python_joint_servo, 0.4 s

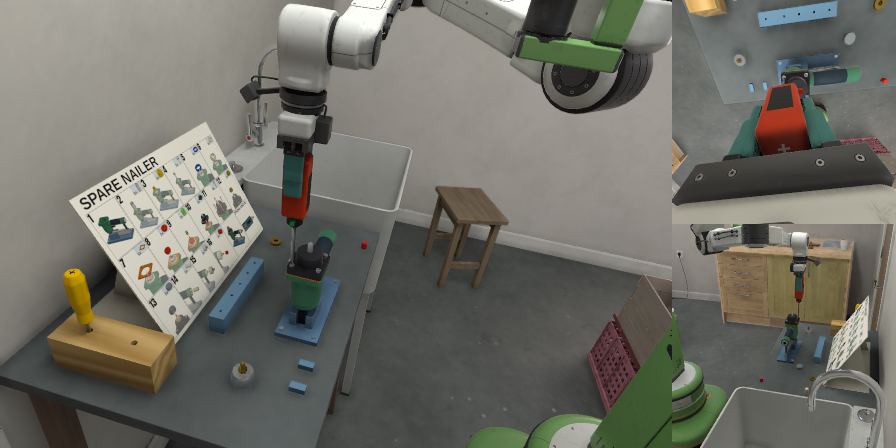R joints 38 105 -99 132 95 -74 -95, 727 127 340, 0 0 -100, 12 -99 0, 46. Torso joints 564. Base. Camera 515 729 657, 19 -83 -52, -95 -29 11
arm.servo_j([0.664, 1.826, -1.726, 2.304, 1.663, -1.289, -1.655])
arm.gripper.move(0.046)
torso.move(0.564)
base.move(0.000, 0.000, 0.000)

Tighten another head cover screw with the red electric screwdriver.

arm.servo_j([0.664, 1.815, -1.746, 2.311, 1.635, -1.277, -1.645])
arm.gripper.move(0.030)
